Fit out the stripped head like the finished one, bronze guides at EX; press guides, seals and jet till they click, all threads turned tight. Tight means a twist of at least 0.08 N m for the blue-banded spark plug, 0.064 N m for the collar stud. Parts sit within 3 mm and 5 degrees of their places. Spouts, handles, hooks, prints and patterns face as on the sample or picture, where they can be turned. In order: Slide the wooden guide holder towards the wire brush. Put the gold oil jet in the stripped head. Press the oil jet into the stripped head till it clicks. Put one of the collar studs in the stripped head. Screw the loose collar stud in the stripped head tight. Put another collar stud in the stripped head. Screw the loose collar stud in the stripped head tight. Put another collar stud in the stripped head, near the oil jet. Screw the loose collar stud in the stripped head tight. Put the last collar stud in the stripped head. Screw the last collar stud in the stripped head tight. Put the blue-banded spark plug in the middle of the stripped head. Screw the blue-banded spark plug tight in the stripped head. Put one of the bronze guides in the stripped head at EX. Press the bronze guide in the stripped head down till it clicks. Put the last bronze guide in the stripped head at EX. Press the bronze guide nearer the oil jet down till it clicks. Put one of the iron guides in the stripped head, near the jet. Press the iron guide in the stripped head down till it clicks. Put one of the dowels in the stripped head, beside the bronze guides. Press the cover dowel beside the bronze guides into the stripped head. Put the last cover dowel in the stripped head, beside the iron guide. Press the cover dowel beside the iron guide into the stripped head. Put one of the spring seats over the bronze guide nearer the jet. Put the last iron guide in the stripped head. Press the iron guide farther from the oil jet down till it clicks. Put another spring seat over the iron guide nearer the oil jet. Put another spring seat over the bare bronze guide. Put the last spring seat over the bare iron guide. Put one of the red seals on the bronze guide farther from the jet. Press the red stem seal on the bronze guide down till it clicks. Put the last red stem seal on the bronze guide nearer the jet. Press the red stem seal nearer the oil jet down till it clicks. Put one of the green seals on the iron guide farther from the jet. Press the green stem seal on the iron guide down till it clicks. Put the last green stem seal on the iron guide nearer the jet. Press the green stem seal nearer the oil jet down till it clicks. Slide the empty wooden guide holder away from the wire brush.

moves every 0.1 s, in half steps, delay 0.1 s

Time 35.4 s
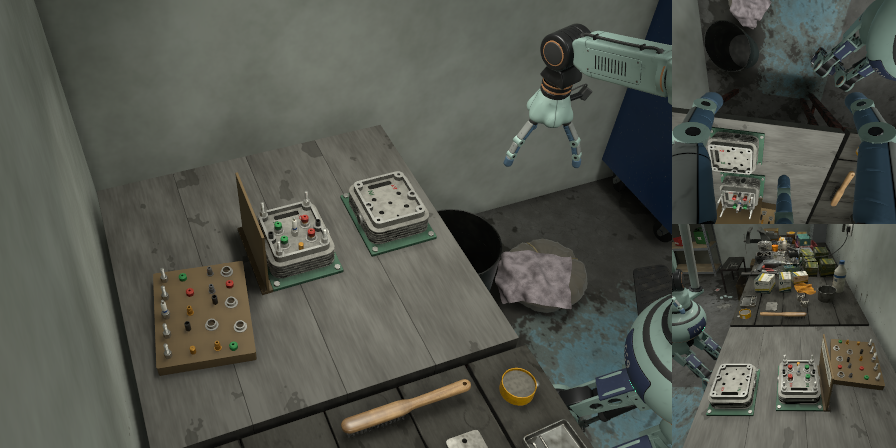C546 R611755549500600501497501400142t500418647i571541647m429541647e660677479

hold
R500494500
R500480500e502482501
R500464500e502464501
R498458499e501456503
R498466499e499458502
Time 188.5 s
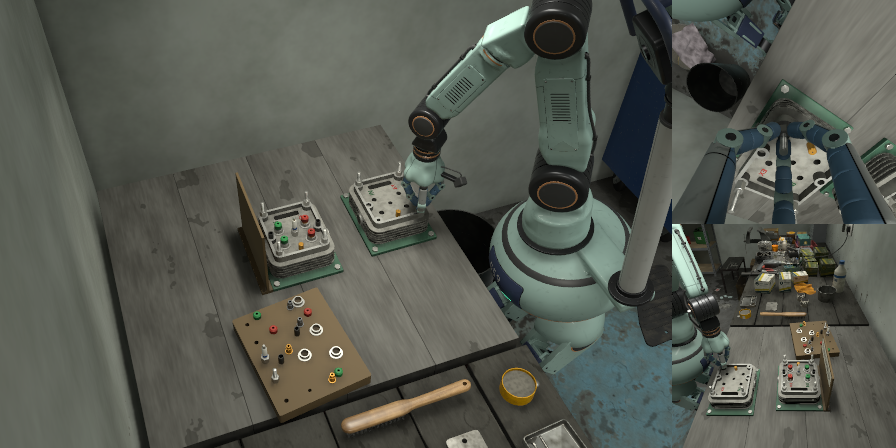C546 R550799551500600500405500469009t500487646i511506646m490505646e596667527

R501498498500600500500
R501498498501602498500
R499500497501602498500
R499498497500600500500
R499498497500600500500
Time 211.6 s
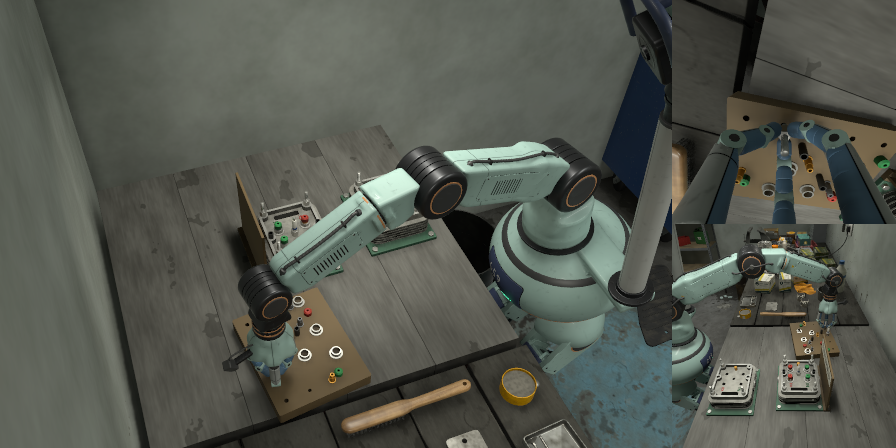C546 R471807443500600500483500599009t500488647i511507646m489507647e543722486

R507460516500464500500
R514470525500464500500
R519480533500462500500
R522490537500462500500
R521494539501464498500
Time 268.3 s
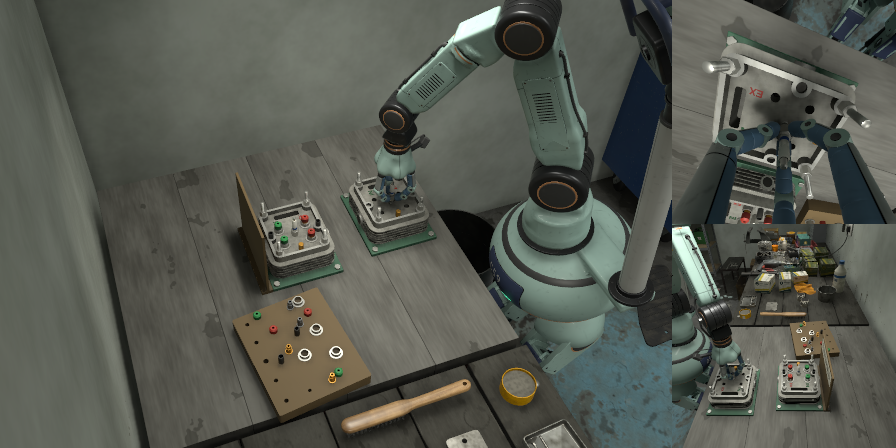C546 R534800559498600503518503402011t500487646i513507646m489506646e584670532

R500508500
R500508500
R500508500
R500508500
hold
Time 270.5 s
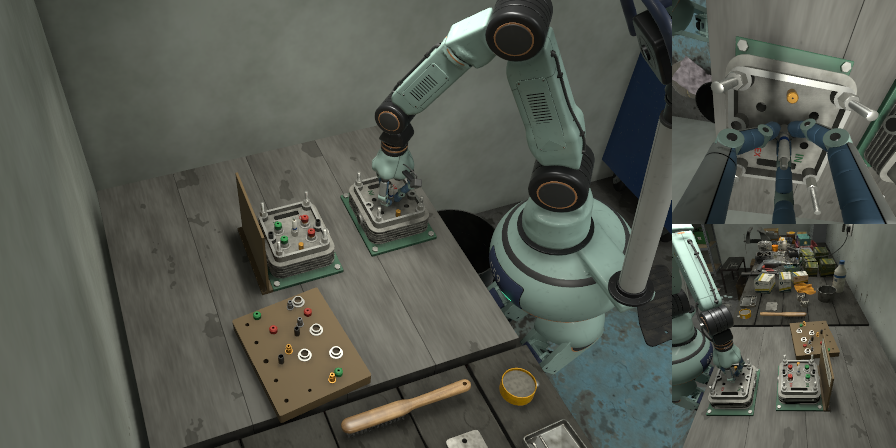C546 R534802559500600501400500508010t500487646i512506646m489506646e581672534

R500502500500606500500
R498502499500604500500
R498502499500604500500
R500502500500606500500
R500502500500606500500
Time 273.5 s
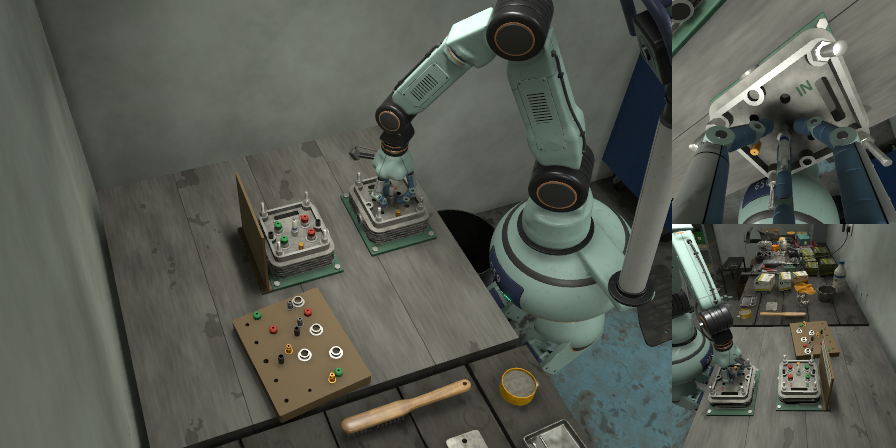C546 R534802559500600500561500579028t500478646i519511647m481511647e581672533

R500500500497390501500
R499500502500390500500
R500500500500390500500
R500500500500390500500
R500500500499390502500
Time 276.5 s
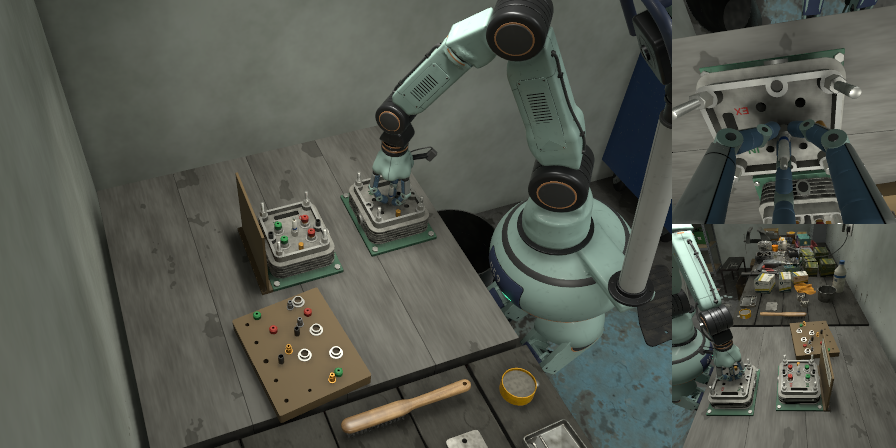C546 R534802559500600500462500407011t500486646i512506647m488506646e581672533

R500500500501602498500
R500500500500600500500m516491490
R500500500500602500500
R500500500500602500500
R500500500500602500500
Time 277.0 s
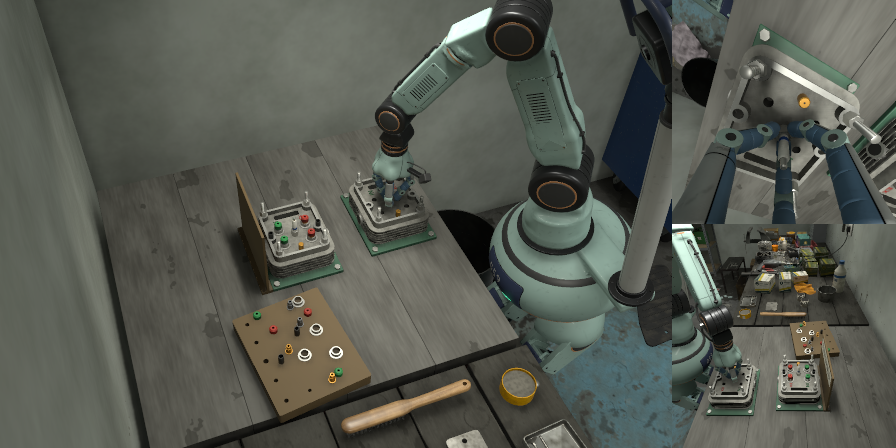C546 R534802559500600500402500479011t500486646i512506647m488506646e581672534

R500500500500602500500
R500500500501600498500
R500500500501600498500
R500500500502600501500
R500500500502602501500
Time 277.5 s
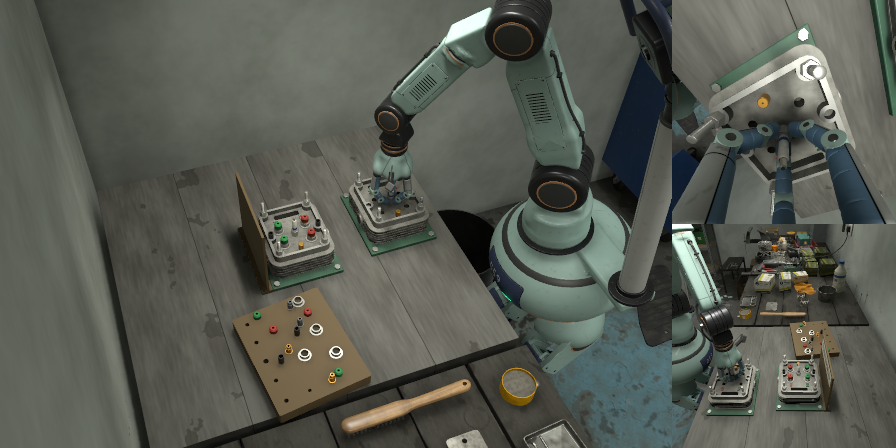C546 R534802559501600500427501568011t500486646i512506647m488506646e581672534

R500500500500602500500
R500500500500602500500
R500500500500600500500
R500500500501602498500
R500500500501602498500
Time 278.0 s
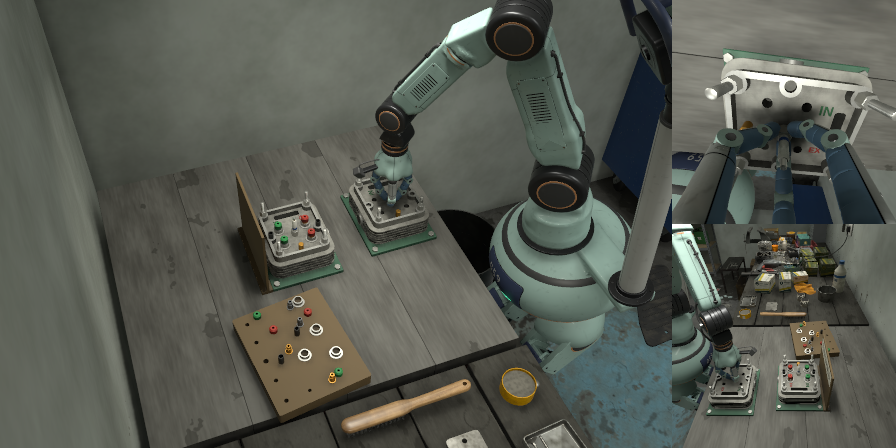C546 R534802559500600500514500599011t500486646i512506647m488506646e581672534

R500500500500600500500
R500500500500602500500
R500500500500602500500
R500500500503600499500
R500500500501598498500t500509496i487493493m512493493
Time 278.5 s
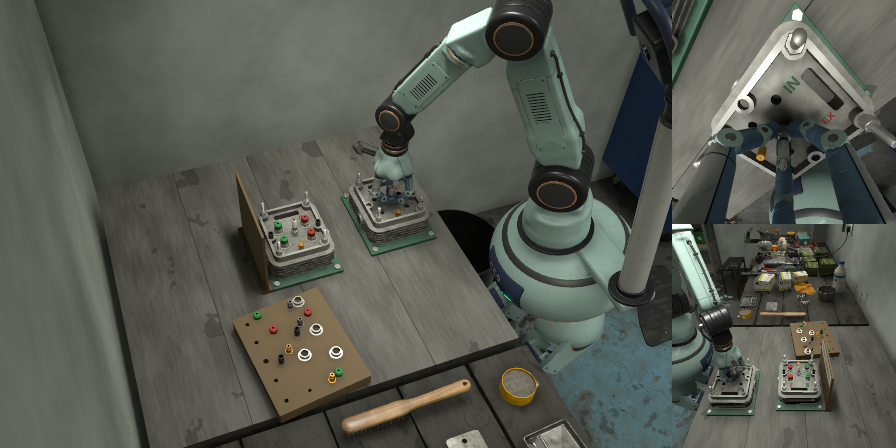C546 R534802559500600499590501544011t500486646i512506647m488506646e581672534

R500500500500582500500t500503499i495498498m504498498
R500500500500562500500t500499500i501501500m499501500
R500500500500534500500t500497500i503502500m498502500
Rt500495500i504502500m496502500
Rt500492500i507504500m493503500
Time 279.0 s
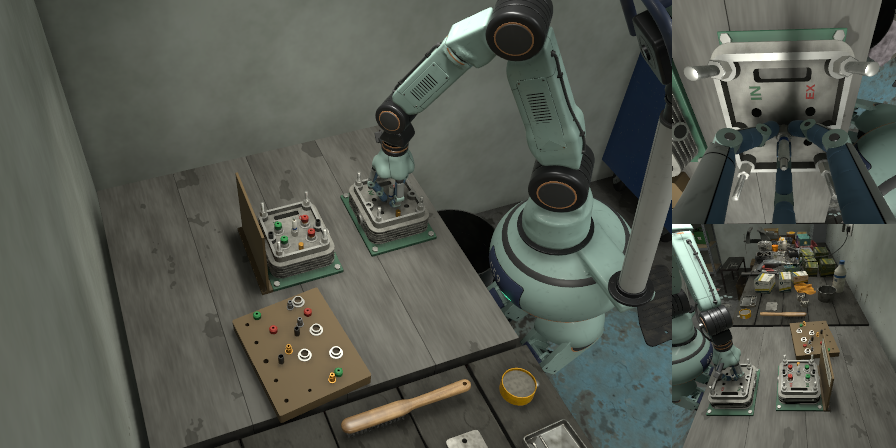C546 R534802559500600500598500479015t500485646i513507647m487508647e581672534

Rt500495500m495503500
Ri503502500
R500500500500490500500m499501500
R500500500500452500500
R500500500500416500500
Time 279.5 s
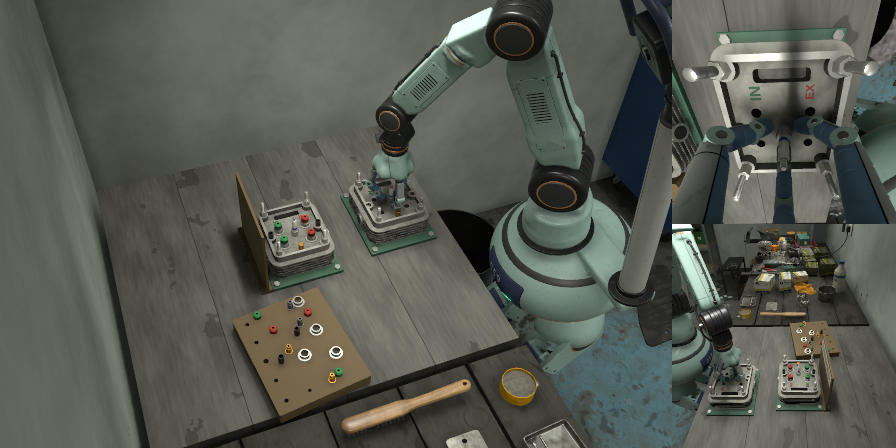C546 R534802559500600500598500482028t500478646i519511647m481511647e581672534

R500500500500402500500
R500500500500400500500
R500500500500398500500
R500500500499398502500
R500500500497400501500
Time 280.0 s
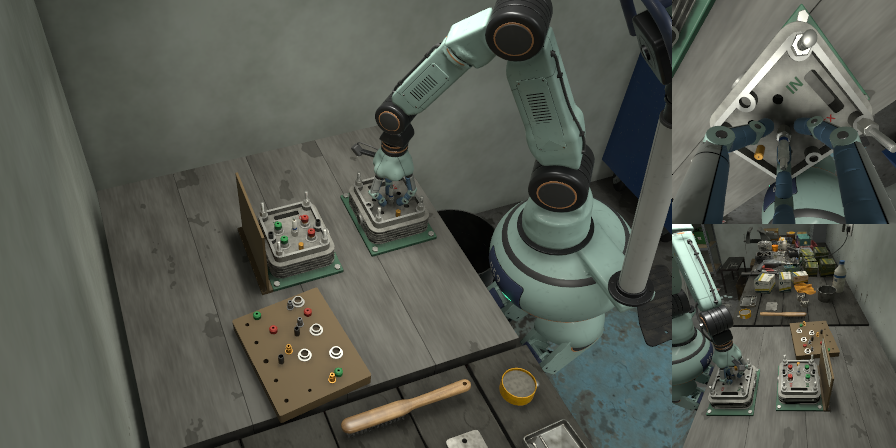C546 R534802559500600500576500565028t500478646i519511647m481511647e581672534

R500500500498400499500
R500500500500398500500
R500500500499396502500
R500500500500398500500
R500500500500398500500
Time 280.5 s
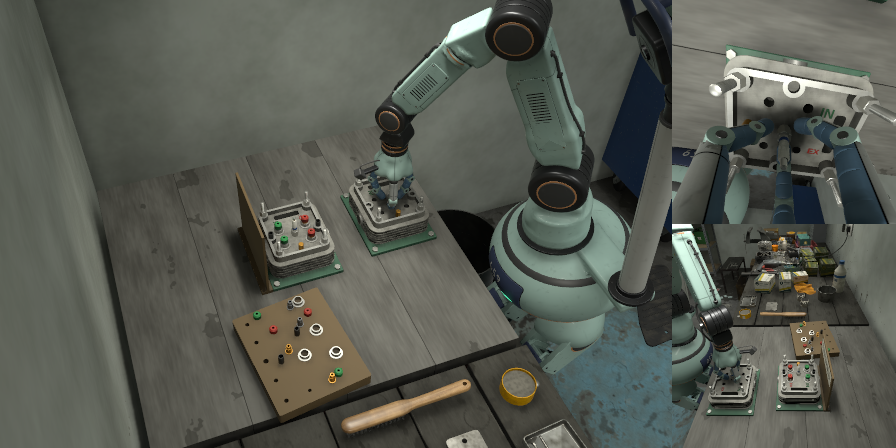C546 R534802559500600500490500599028t500478646i519511647m481511647e581672534

R500500500500398500500
R500500500500398500500
R500500500498398499500
R500500500498400499500
R500500500499400502500
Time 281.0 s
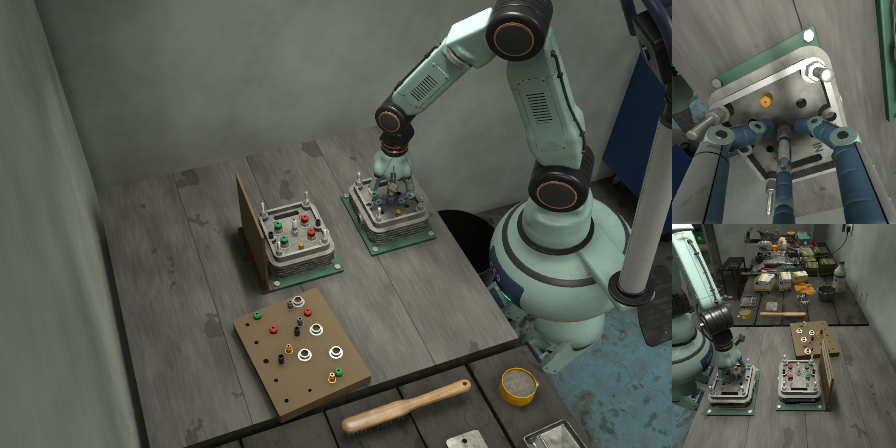C546 R534802559500600500412500548028t500478646i519511647m481511647e581672534

R500500500499398502500
R500500500500398500500
R500500500500398500500
R500500500500398500500
R500500500500398500500
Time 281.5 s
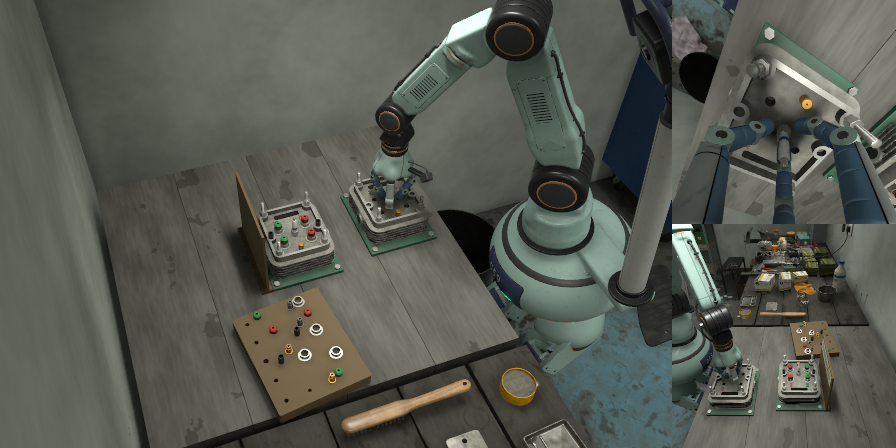C546 R534802559500600500411500455028t500478646i519511647m481511647e581672534

R500500500500400500500
R500500500500400500500
R500500500500398500500
R500500500498404499500t500504500i495497499m504497500
R500500500498420499500
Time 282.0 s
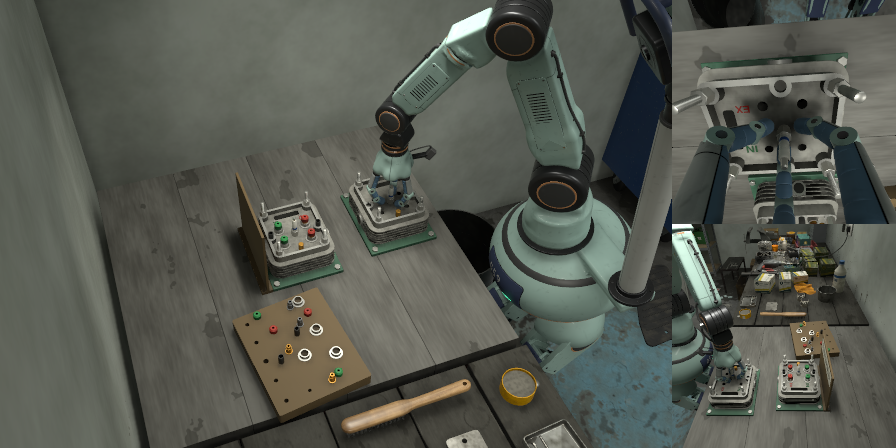C546 R534802559500600500486500401028t500478646i519511647m481511647e581672534

R500500500500442500500t500504500i495497500m505497500
R500500500499470502500t500504500i496498500m505498500
R500500500499490502500t500504500i496498500m505498500
Rt500504500i495498500m505497500
Rt500505500i499500500m501499500
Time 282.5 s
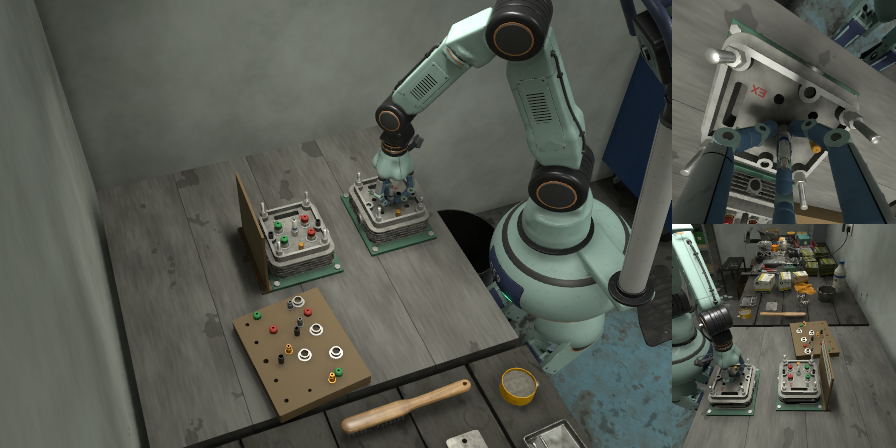C546 R534802559500600500531500405015t500484646i513508647m487508647e581672534

R500500500501512498500t500503498i495497497m505497497
R500502500501548498500t500507496i489494493m511493493
R500502500500584500500t500512493i483490489m517490489
R500500500502598501500
R500500500500600500500
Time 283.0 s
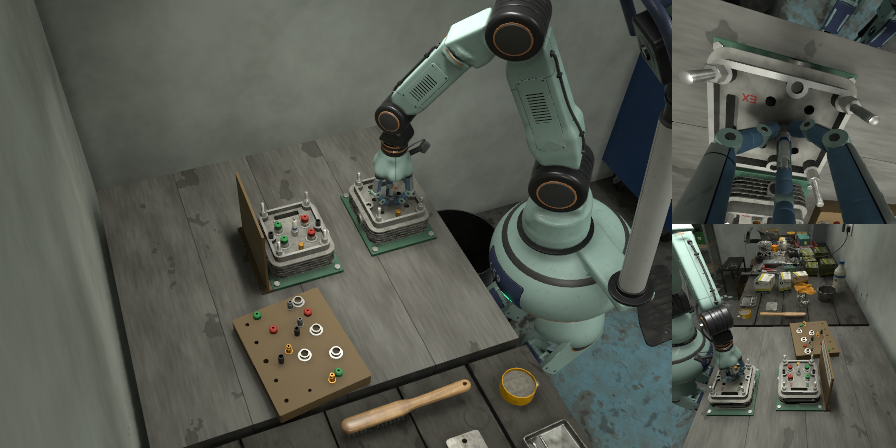C546 R534802559500600500497500400011t500486646i512507646m488507646e581672534

R500500500500602500500
R500500500501602498500
R500500500501600498500
R500500500500600500500
R500500500500602500500
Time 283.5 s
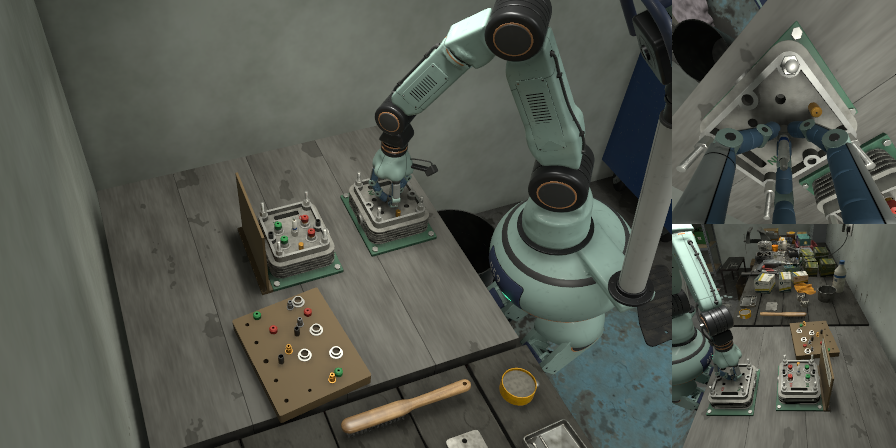C546 R534802559500600500417500445011t500486646i512506646m489507646e581672534

R500500500500602500500
R500500500501602498500
R500500500501602498500
R500500500500600500500
R500500500502600501500
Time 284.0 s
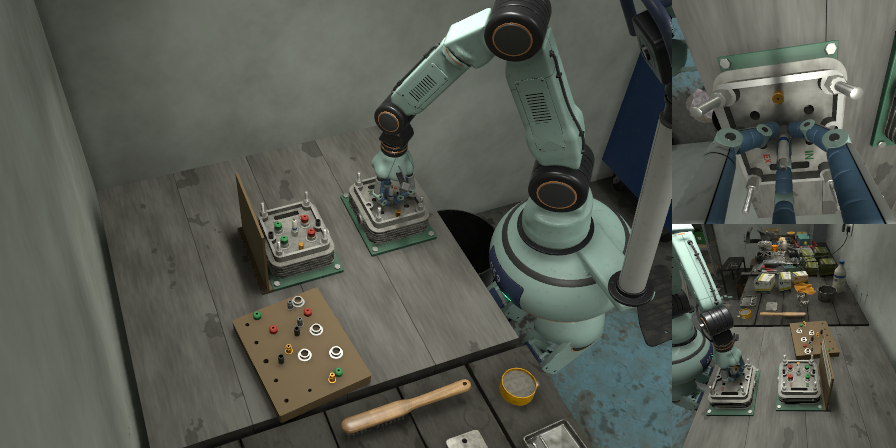C546 R534802559501600500408501538011t500486646i512506646m489507646e581672534

R500500500500602500500
R500500500500602500500
R500500500501602498500
R500500500501602498500
R500500500500600500500
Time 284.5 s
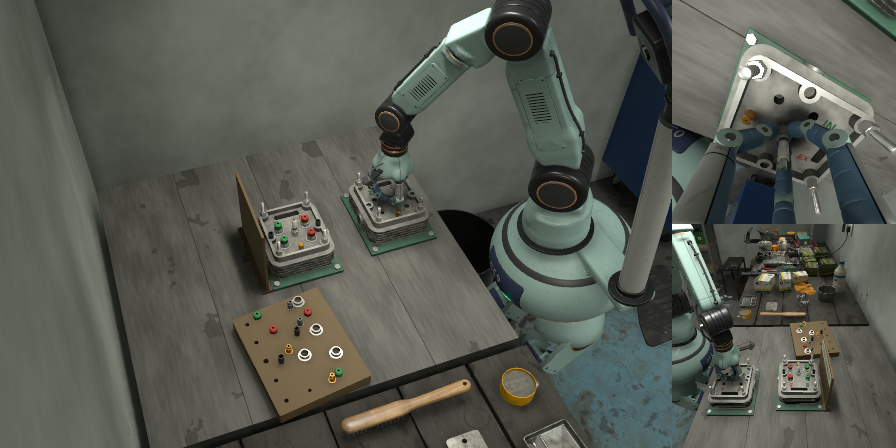C546 R534803559500600500479500598011t500486646i512506646m489507646e581672534

R500500500502602501500
R500500500502602501500
R500500500500600500500
R500500500500602500500
R500500500501602498500
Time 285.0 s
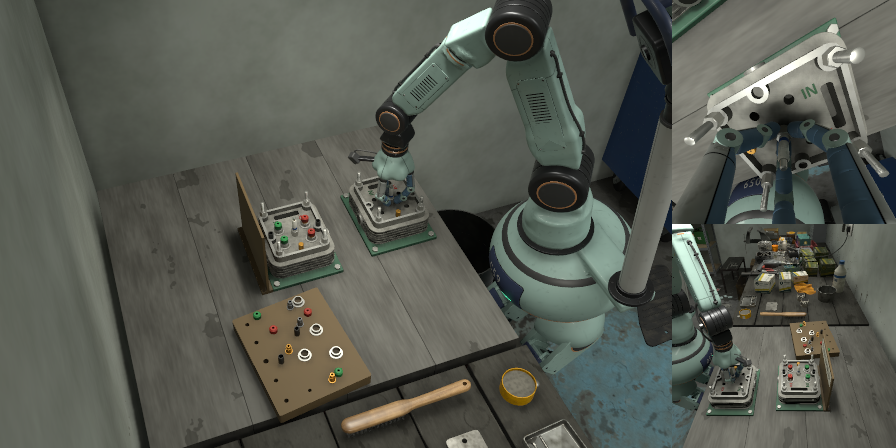C546 R534803559500600500568500573011t500486646i512506646m489507646e581672534

R500500500501600498500i484492491
R500500500500598500500t500508496i489494494m511494494
R500500500500580500500t500502499i497498499m503498499
R500500500500558500500t500499500i501500500m499501500
R500500500501530498500t500497500i503502500m497502500
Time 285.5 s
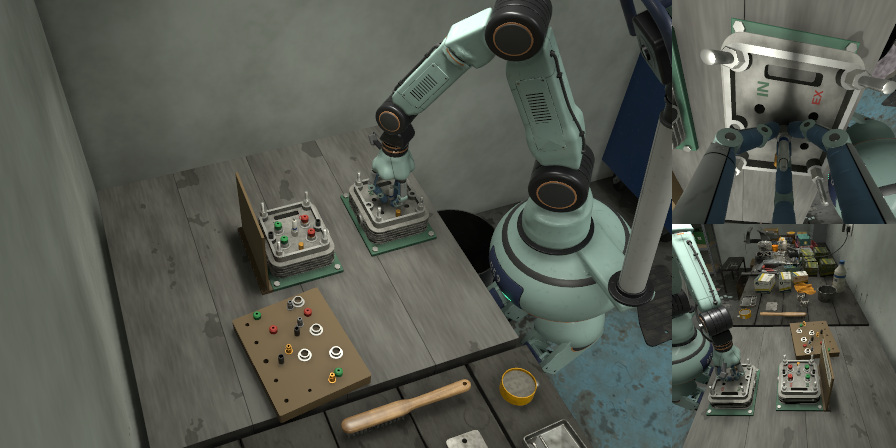C546 R534803559500600500600500493012t500486646i512507646m488507647e581672534

R500500500501510498500t500495500i505503500m495503500
Rt500493500i506504500m493504500
Rt500495500m495503500
Rm497501500
R500500500500486500500i501501500
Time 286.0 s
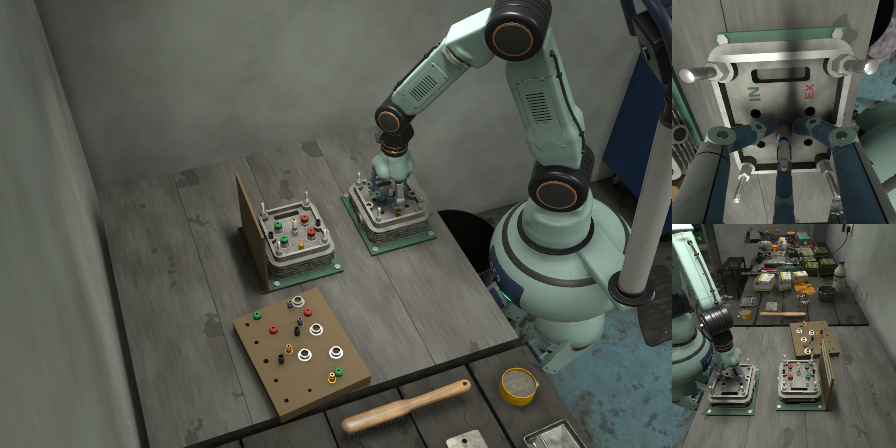C546 R534802559500600500598500479026t500479646i518510646m482511647e581672534

R500500500499448502500
R500500500499414502500
R500500500500400500500
R500500500500400500500
R500500500500398500500
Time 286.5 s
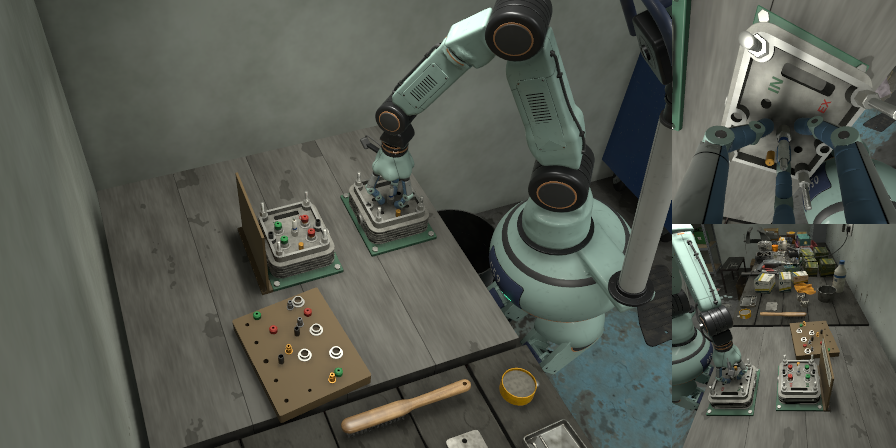C546 R534802559500600500594500533028t500478646i519511646m481511647e581672534

R500500500499400502500
R500500500497398501500
R500500500498398499500
R500500500500400500500
R500500500500400500500
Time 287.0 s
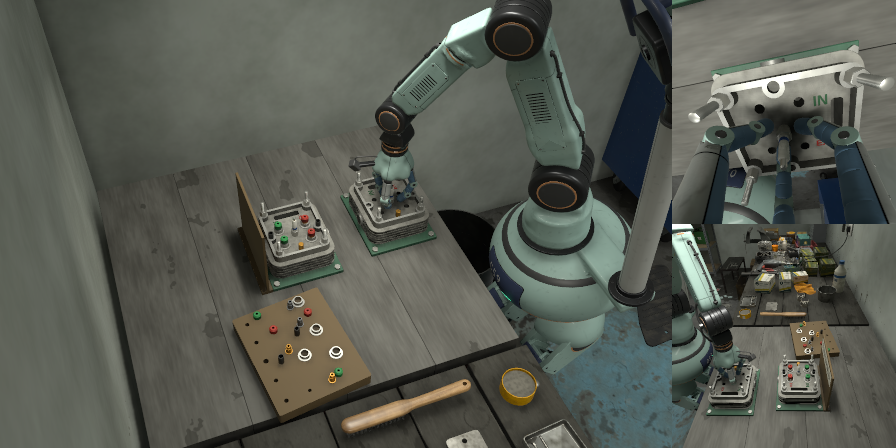C546 R534802559500600500525500597028t500478646i519511646m481511647e581672534

R500500500500398500500
R500500500499398502500
R500500500497398501500
R500500500498400499500
R500500500500400500500
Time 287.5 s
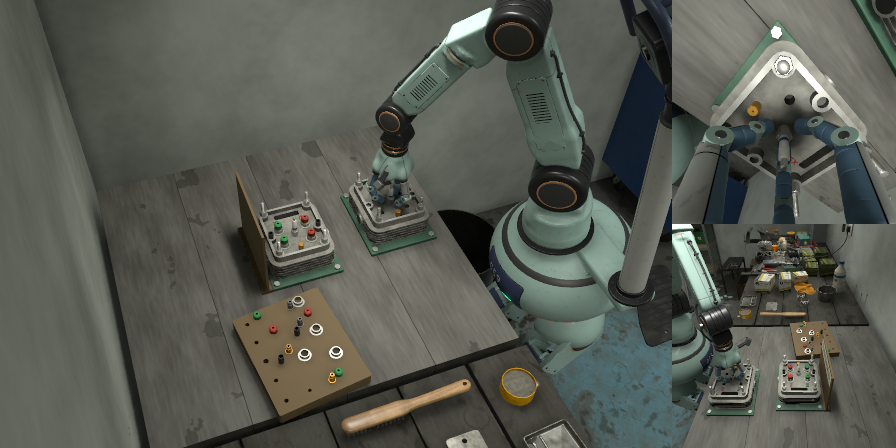C546 R534802559500600500435500576028t500478646i519511646m481511647e581672534

R500500500500400500500
R500500500500400500500
R500500500500398500500
R500500500499398502500
R500500500499398502500
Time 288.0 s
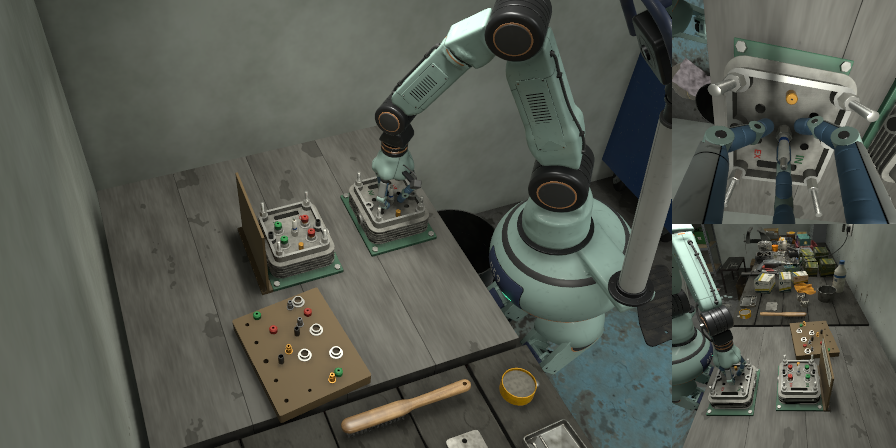C546 R534802559500600500400500490028t500478646i519511646m481511647e581672534

R500500500500400500500
R500500500500400500500
R500500500500398500500
R500500500500398500500
R500500500500398500500
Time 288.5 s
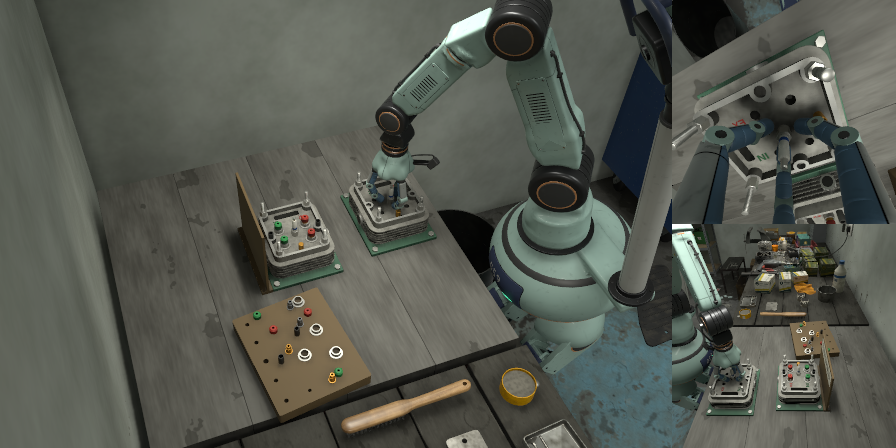C546 R534802559500600500452500412028t500478646i519511646m481511647e581672534

R500500500500404500500t500504500i496498500m505498500
R500500500500422500500
R500500500500446500500i496498500m505498500
R500500500500472500500t500504501i496498500m505497500
Rt500504501i496498500m504497500
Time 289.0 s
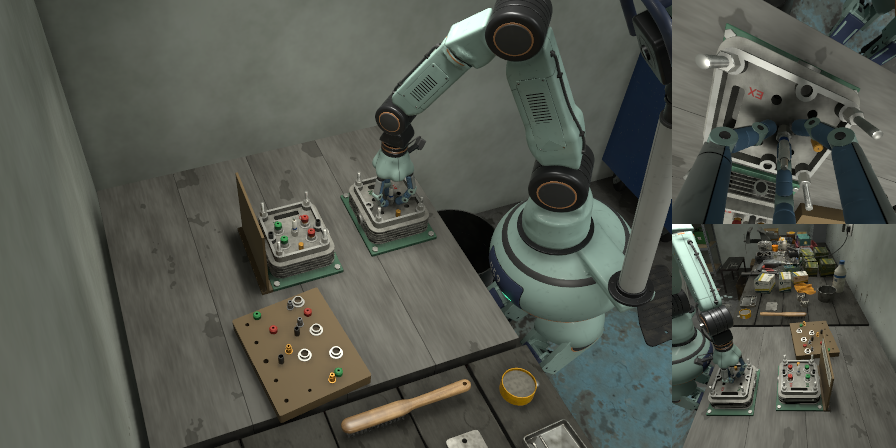C546 R534802559500600500527500404020t500482646i516509646m485509647e581672534

Rt500504500i496498500m505497500
Rt500506500i496497500m501499500
R500502500500514500500t500504498i496498498m505497497
R500502500500552500500t500508496i490494494m511493493
R500502500500586500500t500512493i484491490m517490489
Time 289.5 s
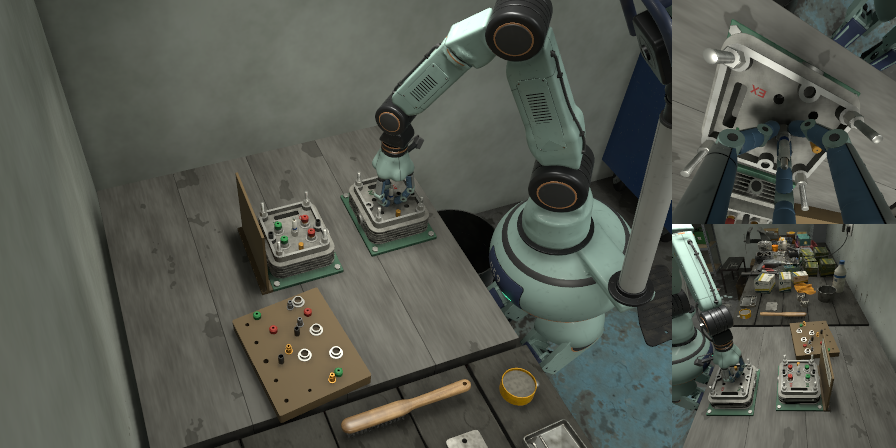C546 R534802559500600500527500404013t500486648i513507647m488508647e581672534

R500500500500598500500t500513493i484491490m517490489
R500500500500600500500
R500500500500602500500m516490490
R500500500501604498500
R500500500501602498500
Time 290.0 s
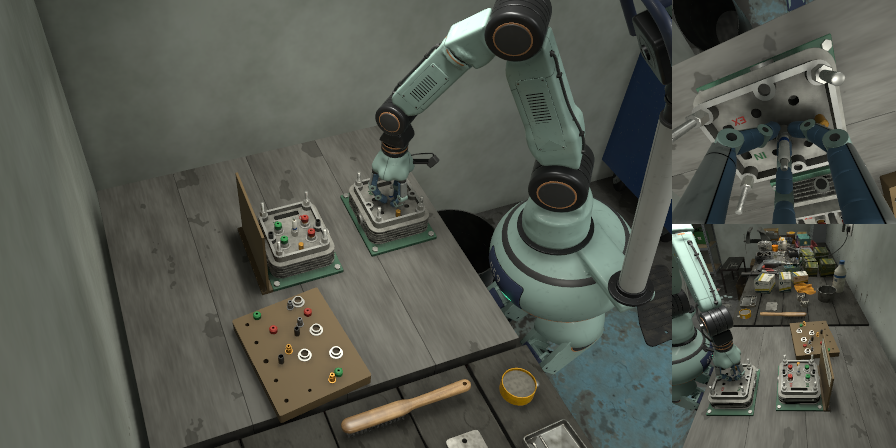C546 R534803559500600500442500418011t500487646i512507646m489507646e581672534

R500500500500602500500
R500500500500602500500
R500500500500602500500
R500500500500600500500
R500500500500600500500
